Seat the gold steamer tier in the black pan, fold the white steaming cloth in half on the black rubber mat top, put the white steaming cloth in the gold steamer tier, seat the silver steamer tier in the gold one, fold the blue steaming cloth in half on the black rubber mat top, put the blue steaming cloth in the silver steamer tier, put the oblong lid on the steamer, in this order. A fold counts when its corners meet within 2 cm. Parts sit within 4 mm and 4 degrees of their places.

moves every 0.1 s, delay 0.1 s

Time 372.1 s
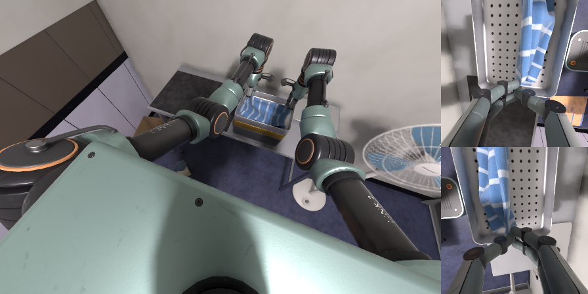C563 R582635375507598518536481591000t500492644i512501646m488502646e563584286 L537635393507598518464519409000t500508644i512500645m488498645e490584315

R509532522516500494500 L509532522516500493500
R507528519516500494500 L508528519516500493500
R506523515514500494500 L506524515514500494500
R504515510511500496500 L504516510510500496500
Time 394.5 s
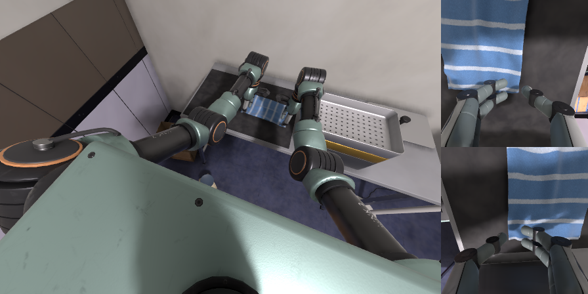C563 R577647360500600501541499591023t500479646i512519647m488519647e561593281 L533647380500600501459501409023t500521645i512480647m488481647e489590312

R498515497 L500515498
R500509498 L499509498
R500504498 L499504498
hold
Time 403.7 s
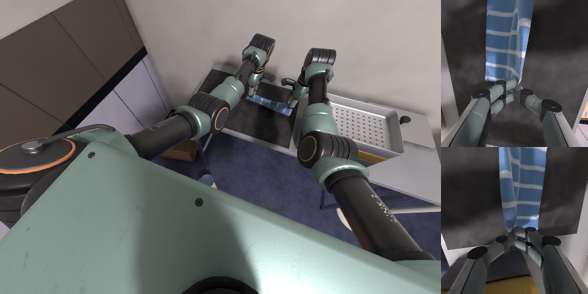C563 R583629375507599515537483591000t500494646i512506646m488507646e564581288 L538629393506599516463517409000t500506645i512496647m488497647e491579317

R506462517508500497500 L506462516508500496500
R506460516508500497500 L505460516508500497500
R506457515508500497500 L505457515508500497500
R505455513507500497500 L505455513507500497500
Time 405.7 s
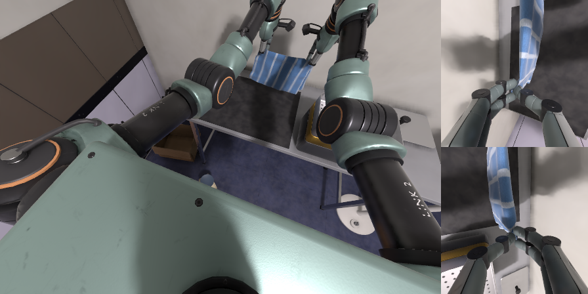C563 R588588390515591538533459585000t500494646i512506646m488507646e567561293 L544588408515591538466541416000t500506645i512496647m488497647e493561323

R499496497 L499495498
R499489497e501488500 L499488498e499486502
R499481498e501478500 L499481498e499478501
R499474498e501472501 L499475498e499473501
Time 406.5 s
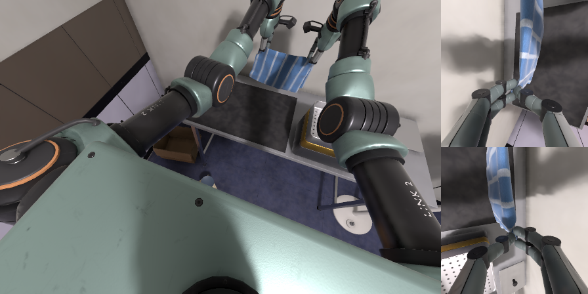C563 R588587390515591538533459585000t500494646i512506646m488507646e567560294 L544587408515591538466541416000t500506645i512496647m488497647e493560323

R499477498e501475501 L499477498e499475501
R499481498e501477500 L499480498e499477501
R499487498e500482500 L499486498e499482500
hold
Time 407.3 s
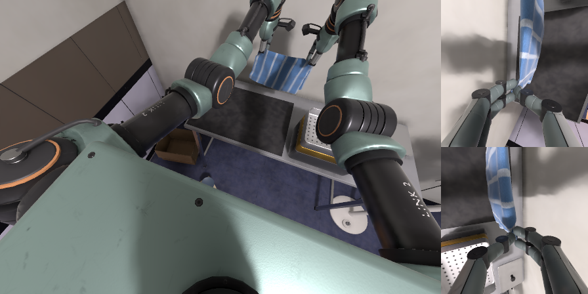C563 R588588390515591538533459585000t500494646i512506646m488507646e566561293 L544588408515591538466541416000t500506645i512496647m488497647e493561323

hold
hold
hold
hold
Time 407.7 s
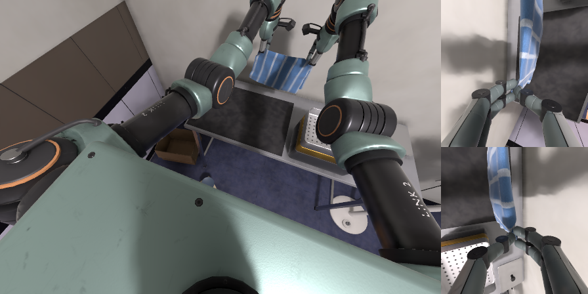C563 R588588390515591538533459585000t500494646i512506646m488507646e566561293 L544588408515591538466541416000t500506645i512496647m488497647e493561323

L499499498
B499495500
B497485500
B494474500
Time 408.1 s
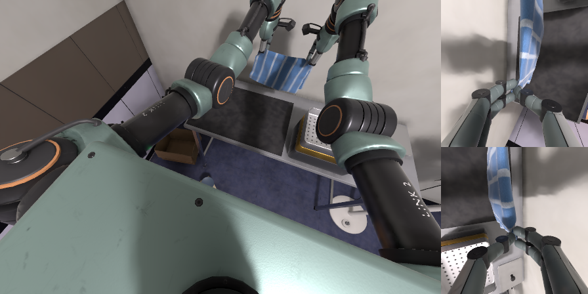C563 R588588390515591538533459585000t500494646i512506646m488507646e568561292 L544588408516591538466541415000t500506645i512496647m488497647e494561322

B492464500
B490454500
B489448500
B487442500
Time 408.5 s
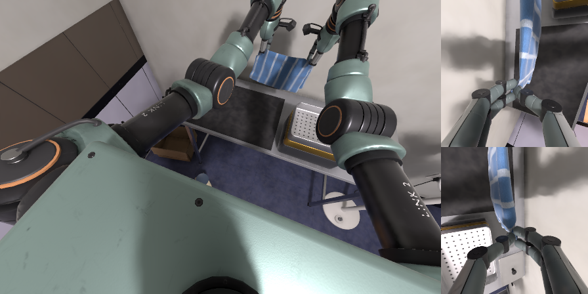C563 R588588390515591538534459585000t500494646i512506646m488507646e567562293 L544588408515591538465541416000t500506645i512496647m488497647e493561323

B487438500
B486436500
B487438500
B486437500
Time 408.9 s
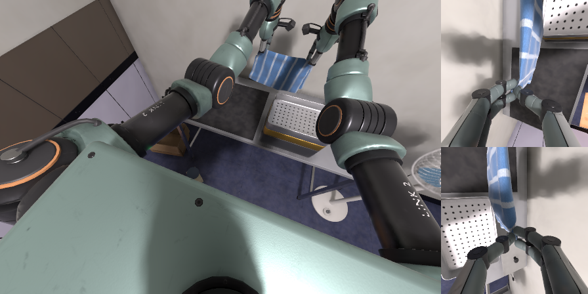C563 R588588390515591538533459585000t500494646i512506646m488507646e567561293 L544588408515591538466541416000t500506645i512496647m488497647e493561323

B488443500
B488446499
B490454500
B492461500
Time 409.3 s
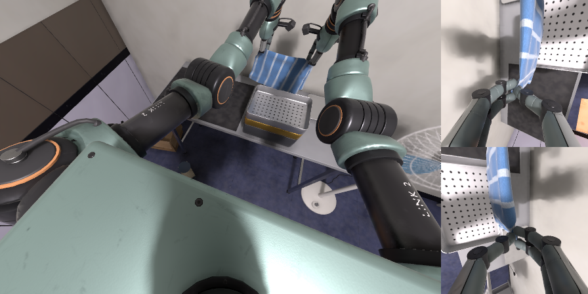C563 R588588390515591538534459585000t500494646i512506646m488507646e566561294 L543588408515591538465541416000t500506645i512496647m488497647e492561323

B494472500
B496482500
hold
hold
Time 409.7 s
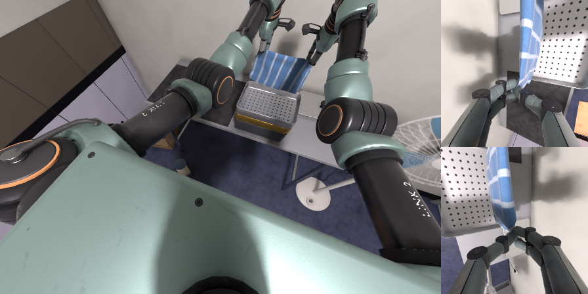C563 R587588391514591538534459585000t500494646i512506646m488507646e565561294 L543588408515591538465541416000t500506645i512496647m488497647e491561324

hold
hold
hold
hold
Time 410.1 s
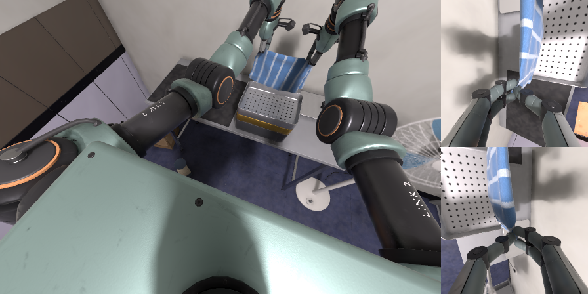C563 R588588390515591538533459585000t500494646i512506646m488507646e567561293 L544588408515591538466541416000t500506645i512496647m488497647e493561322

hold
hold
hold
hold
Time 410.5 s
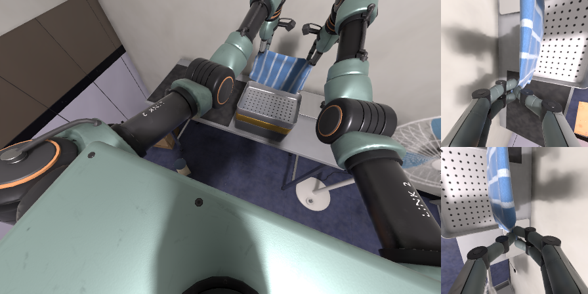C563 R588588390515591538533459585000t500494646i512506646m488507646e566561293 L544588408515591538465541416000t500506645i512496647m488497647e493561323

hold
L499499498
hold
hold
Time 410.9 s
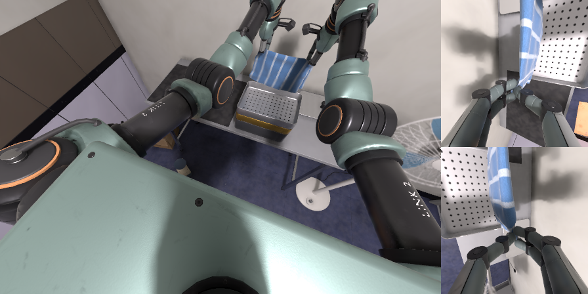C563 R588588390515591538533459585000t500494646i512506646m488507646e566561293 L543588408515591538466541416000t500506645i512496647m488497647e493561323

hold
hold
hold
hold
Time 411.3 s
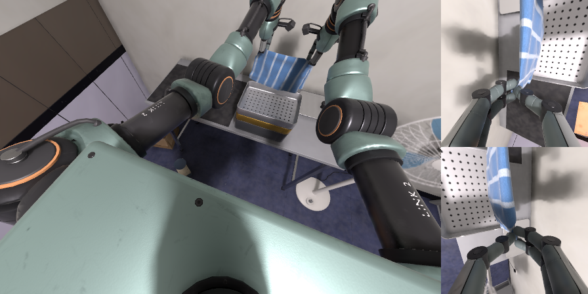C563 R588588390515591538533459585000t500494646i512506646m488507646e566561293 L543588408515591538466541416000t500506645i512496647m488497647e493561323

hold
hold
hold
R499499498
Ri500479489
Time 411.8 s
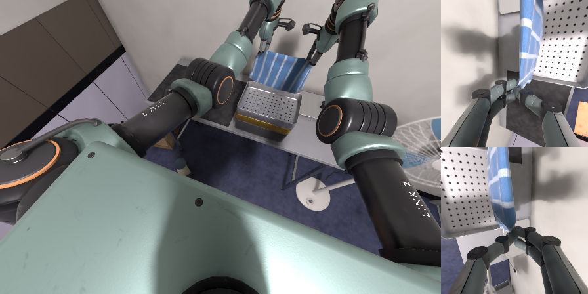C563 R588588390515591538533459585000t500494646i512506646m488507646e566561293 L543588408515591538466541416000t500506645i512496647m488497647e493561323

hold
hold
R500499498500500499500 L500501498500500499500
R501500498499500498500 L501504497499500498500
R503502497498500498500 L502508497498499498500
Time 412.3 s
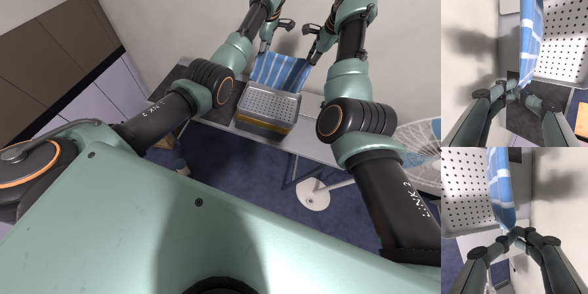C563 R588588390516591537533460585000t500494646i512506646m488507646e566561294 L544589408517591537466541415000t500506645i512496647m488497647e492562323

R504504497498500497500 L503511498497499497500
R504508498498500497500 L503514498497500497500
R502512499498500497500 L502517498498500497500
R502515499498501498500 L500519499
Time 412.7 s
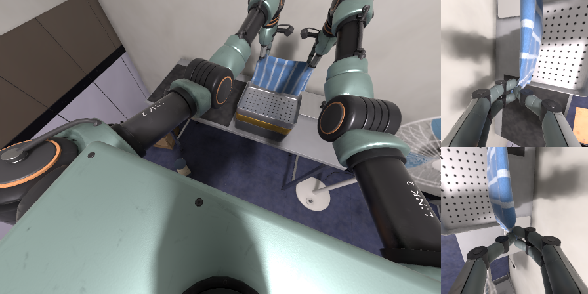C563 R590593390520592534531461587000t500494646i512506646m488507646e566559294 L546596408520592534468538413000t500506645i512496647m488497647e492563323

R501517498 L500518499499500499500
R500513498 L500515499
R500509498 L499509498
R500503497500500500500 L499503498500500500500
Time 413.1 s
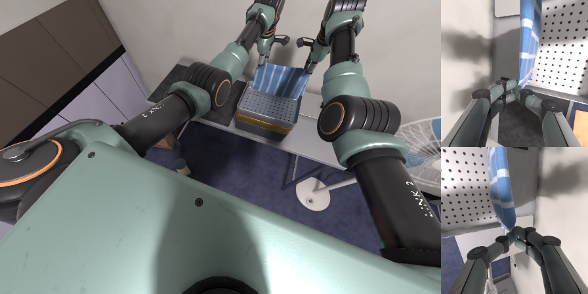C563 R591599391521592533532462587000t500494646i512506646m488507646e566560293 L546603408521592533469538413000t500506645i512496647m488497647e491564323

hold
R499498497
L498499497
hold
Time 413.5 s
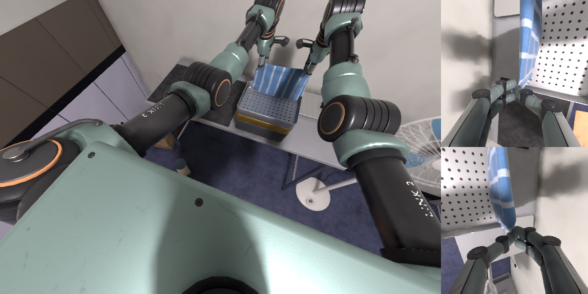C563 R591599391521592532532462587000t500494646i512506646m488507646e566560294 L546603408520592532469538413000t500506645i512496647m488497647e491564323

hold
hold
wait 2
L498498497
hold
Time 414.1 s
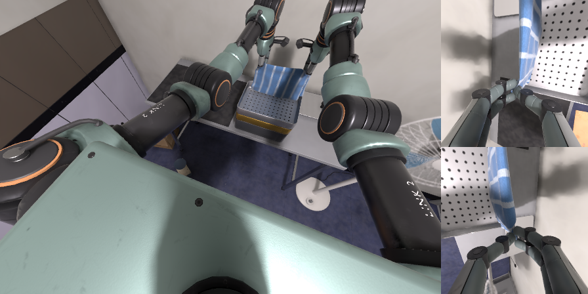C563 R591599391521592532532462587000t500494646i512506646m488507646e566559294 L546603408520592532469538413000t500506645i512496647m488497647e491564323

hold
hold
hold
R498503497499499500500 L498503498
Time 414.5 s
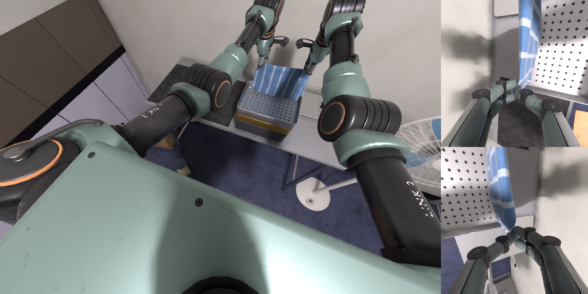C563 R591599391521592532532462587000t500494646i512506646m488507646e566559294 L546603408520592532469537413000t500506645i512496647m488497647e491564323

R497508497 L497507498499500501500
R496513494498500502500 L495512494496501502500
R495517491496501503500 L494514489495501503500
R495519487495500503500 L492517483494500504500
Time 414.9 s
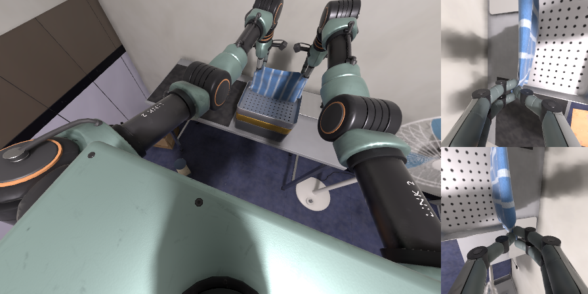C563 R589605390518594529533467589000t500494646i512506646m488507646e567559294 L544608406518594528467532411000t500506645i512496647m488497647e491564323

R494520482495500504500 L491518478493500505500
R492525477494501505500 L490521475493501505500
R491528474493500505500 L490524473493501505500
R489529472493500505500 L490526473493500505500
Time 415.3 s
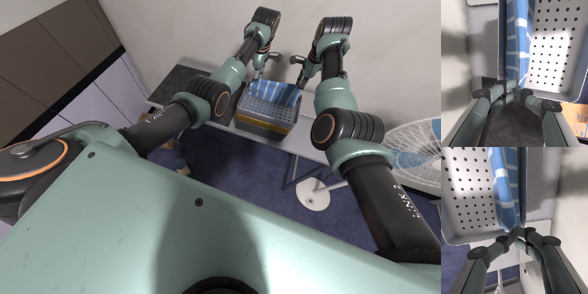C563 R586616381512597520534477591000t500494646i512506646m488507646e566571291 L541618397511598517464520409000t500506645i512497647m488497647e491574320

R489529472493500505500 L490526474493500505500
R490529473493500505500 L490526475493500505500
R490529474492500505500 L490526475493500505500
R491525478493500504500 L491522478494500504500
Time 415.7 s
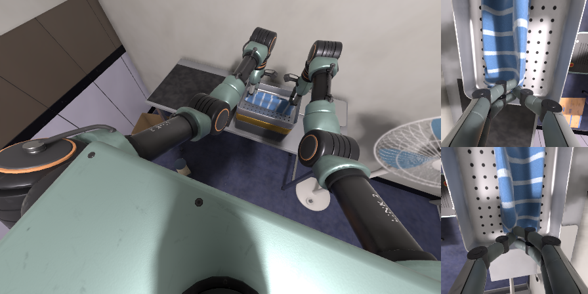C563 R581630370504599509536490593000t500494646i512506646m488507646e564583286 L536630386504600507463508407000t500506645i512496647m488497647e491583315

R493520481494501503500 L493518483494500503500
R495513487495501502500 L495512488496500503500
R496508491497500501500 L496508492497500502500
R498504495
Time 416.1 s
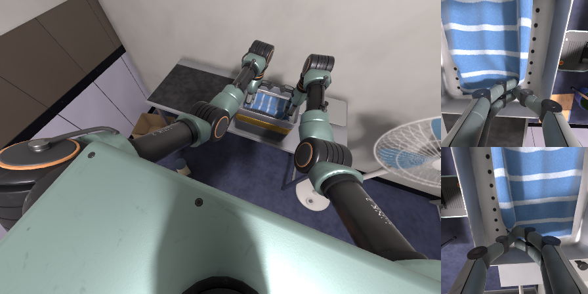C563 R579637364501600502537498593000t500494646i512506646m488507646e563587284 L534637380500600500463500407000t500506645i512496647m488497647e491586313

R499501497499500500500
L499499498
R500498499
hold
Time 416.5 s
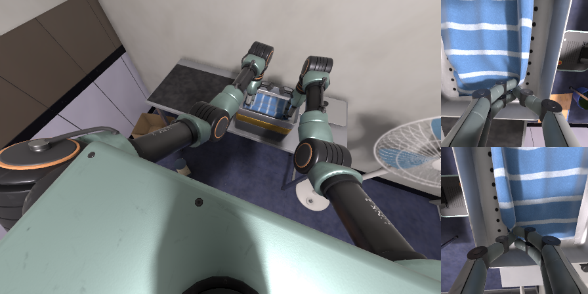C563 R579637364501600501537499593000t500494646i512506646m488507646e563587285 L534637380500600500463500407000t500505645i512496647m488497647e491586313

hold
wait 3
R499499499 L499499499
hold
hold
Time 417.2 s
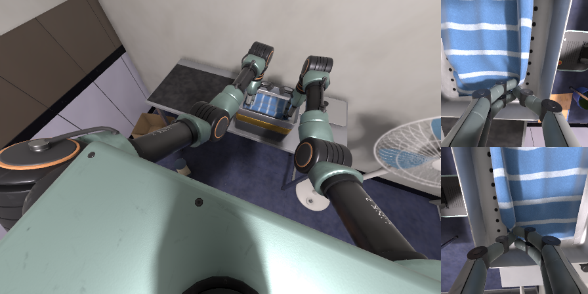C563 R579637364501600501537498593000t500494646i512506646m488507646e563586285 L534637380500600500463500407000t500505645i512496647m488497647e491586313

hold
R498498497500500501500 L499498499
R497498495 L498498498
R497499494499500501500 L497498498
R496499495 L497499498
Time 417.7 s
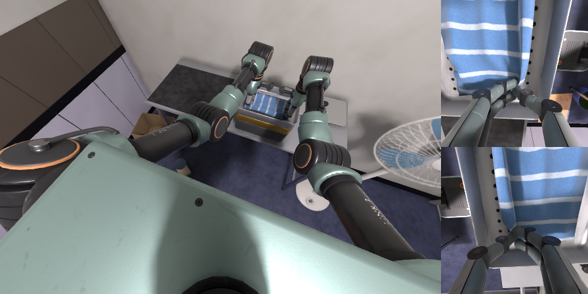C563 R578637363500600501537500593000t500494646i512506646m488507646e563587284 L534637380500600500463500407000t500505645i512496647m488497647e490586313

R497498496
hold
hold
hold
R500497499 L499498499
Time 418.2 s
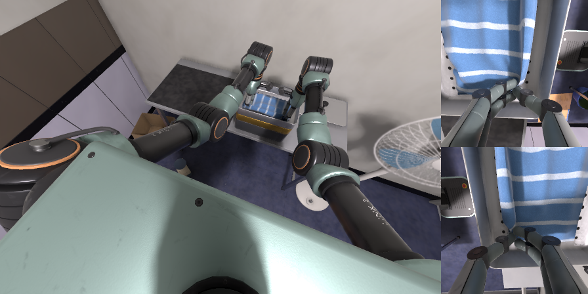C563 R578637362499600500537500593000t500494646i512506646m488507646e562588284 L533637380500600500463500407000t500505645i512496647m488497647e490586313

R500495499
R499493499 L498497498501500499500
R499492499500500499500 L498497498
R499492499 L499497499
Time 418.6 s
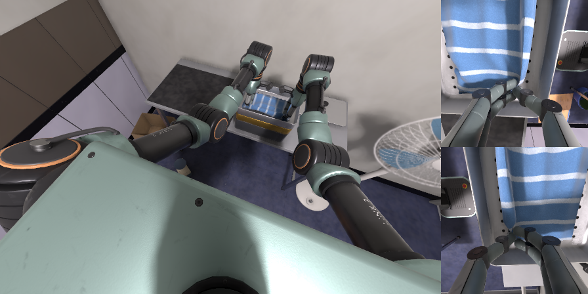C563 R578635362500600500537500593000t500494646i512506646m488507646e562587284 L533636380501600501463501407000t500505645i512496647m488497647e490588313

R499494499
R500496499
hold
hold
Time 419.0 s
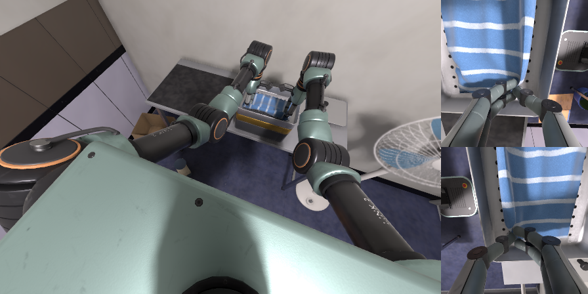C563 R578633363500600500537500593000t500494646i512506646m488507646e562587285 L533636380501600501463501407000t500505645i512496647m488497647e490587313

hold
R499501498 L499499498
R499504498 L499501498
R499506498 L499502498
R499507498 L499502498499500501500
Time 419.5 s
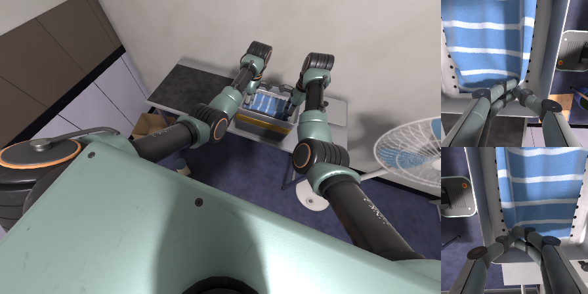C563 R577635362500600500537500593000t500494646i512506646m488507646e562587284 L533637380501600501463501407000t500505645i512496647m488497647e490587313

R499506498 L499502498
R500504498
R500502498
L499499498
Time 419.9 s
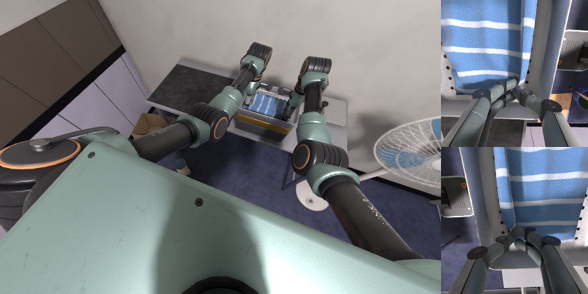C563 R577638362500600500537500593000t500494646i512506646m488507646e562588284 L533638380500600500463500407000t500505645i512496647m488497647e490587313

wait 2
Rt500528482m500479489 Lt500474484i500523487
Rt500519488i500487493m500487493 Lt500483489i500514491m500513492
Rt500500496i500502498m500502498 Lt500501497i500497497m500497498
Rt500487500i500513501m500512501 Lt500514500i500485499m500485500
Rt500485500i500514501m500514501 Lt500516501i500484499m500483500
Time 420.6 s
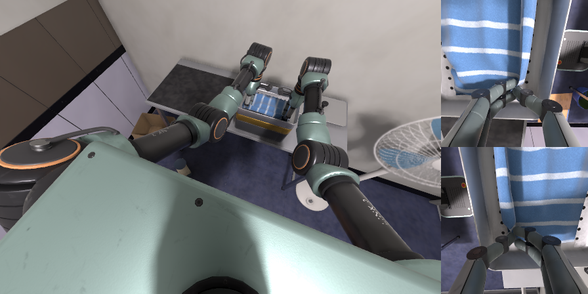C563 R577638362500600500537500593000t500492644i512508645m488507645e562588284 L533638380500600500463500407000t500506643i512494646m488495646e490587313

Rt500485502i500513502m500513502 Lt500517503i500485501m500484501
Rt500493501i500506501m500506501 Lt500507501i500493500m500493500
Rt500499500 Lt500501500
R499498499i500499500 L499498499m500501500
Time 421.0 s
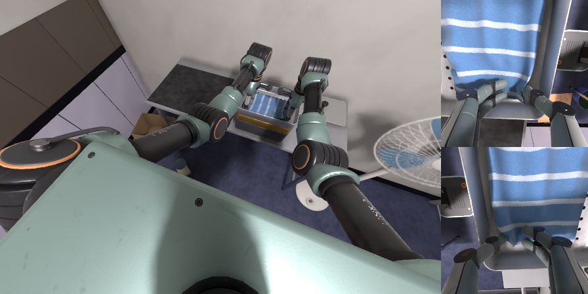C563 R577638362500600500537500593026t500478646i512521647m488520647e562588284 L533638380500600500463500407026t500523646i512480646m488479646e490587313

R500495500 L499495500501500499500t500499500i500501500
R500491501501500500500 L500491501502500499500
R502485503503500499500 L501486503503500499500
R503480506504500499500 L503479506504500498500
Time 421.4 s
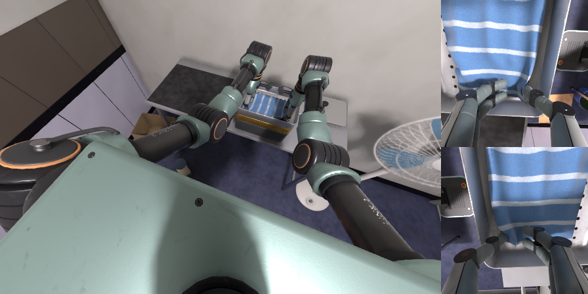C563 R578635363500600501537499593024t500479645i512520647m488520647e562587284 L533635381501600502463502407024t500521645i512480646m488480646e490587313

R503476509504500498500 L503475508504500498500
R504474510504500498500 L504475509505500498500
R503478508504500498500 L503479508504500499500
R502486504503500499500 L501486505503500499500
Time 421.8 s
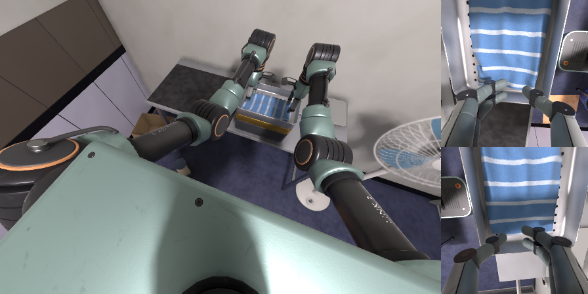C563 R579625368503600507537492593024t500479645i512520647m488520647e563583287 L535625385504600508463509407024t500521645i512480646m488480646e491583315

R501492501 L500492501
hold
hold
R499499499
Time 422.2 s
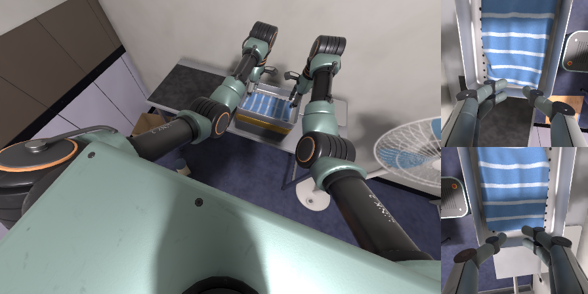C563 R580623369503600509537490593024t500479645i512520647m488520647e563583287 L535623386504599510463511408024t500521645i512480646m488480646e491583315

hold
R500499499501500500500t500504500i500495500m500495500 L500499500t500496500i500503500m500504500
R502501503503500499500t500505500m500494500 L502501504503500499500t500495500
R504504509506500497500 L503504509506500498500t500495500i500504500m500505500
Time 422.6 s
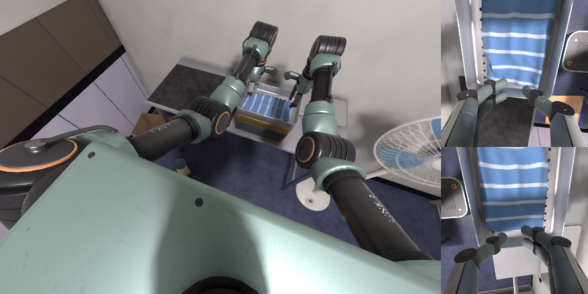C563 R580623370504599511537488592019t500482645i512517647m488517647e563583287 L536623388505599512464513408019t500519645i512482646m488482646e491583315

R507507517510500495500t500503499i500497499m500497499 L507508516509500496500t500498499i500501500m500501500
R509509522514500494500t500507498i500494498m500494498 L509510523513500495500t500493497i500505498m500506498
R510510524515500494500t500501500i500499500m500499500 L510511525515500494500t500498500i500501500m500501500
R511511524515500494500i500501500m500501500 L510511524514501494500t500494498i500504499m500505498
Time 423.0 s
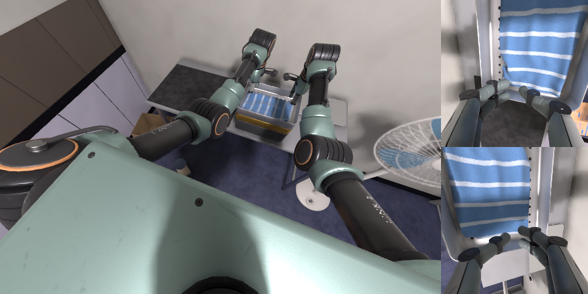C563 R584627380512595529535469588008t500487644i512512646m488512646e562585285 L540627397511595529465531412010t500513644i512486645m488487646e491585314

R509511520513500495500 L508511521512500495500t500492497i500506498m500506498
R506512515510500496500 L506511515509500497500t500501501i500499501m500499501
R503512508506500498500 L503512507506500498500t500505503i500498502
R501512501 L500512502t500507503
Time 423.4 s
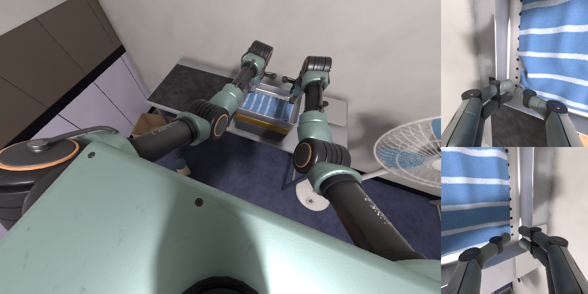C563 R588633388517589542533455583013t500485645i512515646m488515646e563587284 L543634405516590541467544417009t500513645i512486646m488487646e490585314

R500512498 L499513499
R499512498 L499512498t500502500
R499509498 L499509498
R500505498 L499505498
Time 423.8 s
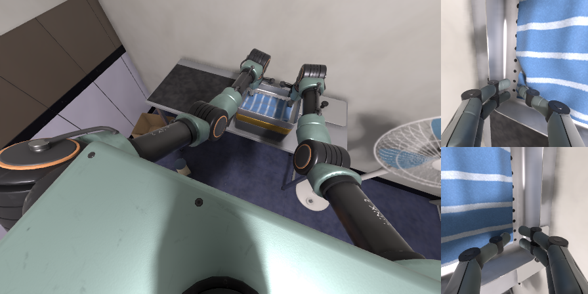C563 R588638388517589542533454583013t500485645i512515646m488515646e563588284 L543638405516590541467545417013t500516645i512485647m488486647e490586314

R500502498 L499502498
L499500498
hold
hold
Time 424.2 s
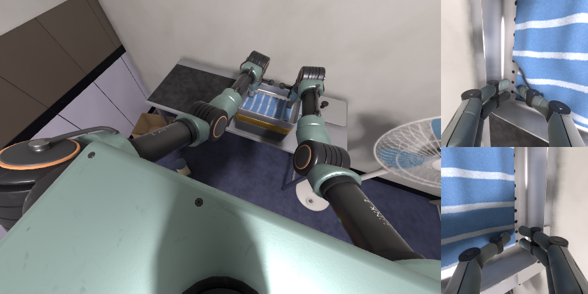C563 R588639388517589543533454583013t500485645i512515646m488515646e563588284 L543639405516589542467545417013t500515645i512485647m488486647e490586314

hold
R499499499
L499499498
R499500498
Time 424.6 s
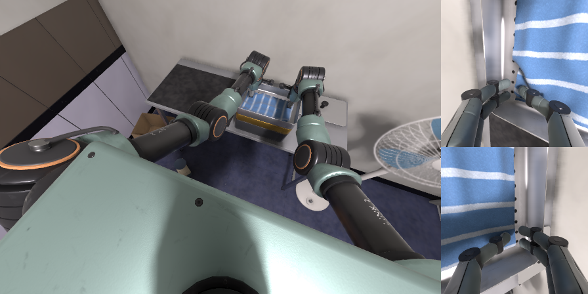C563 R588639388517589542533454583013t500485645i512515646m488515646e563588284 L543639405516590541467545417013t500515645i512485647m488486647e490586314

hold
R500500498 Lt500501501
hold
R500500498t500499501 L498500499
Rt500498501 L496500500
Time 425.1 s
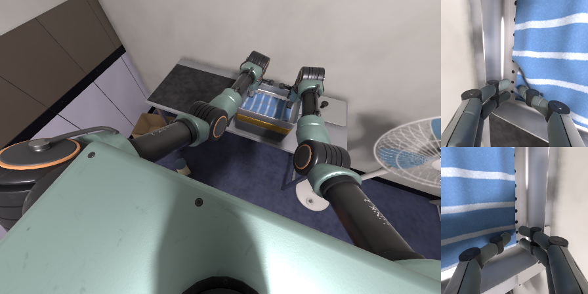C563 R588639388517589543533454583012t500486645i512515646m488515646e563588284 L543639406516589542467545417012t500515646i512485647m488486647e490586314

L494500500
R499501499 L494499500
Rt500497501 L494499500
R500500499 L494500501
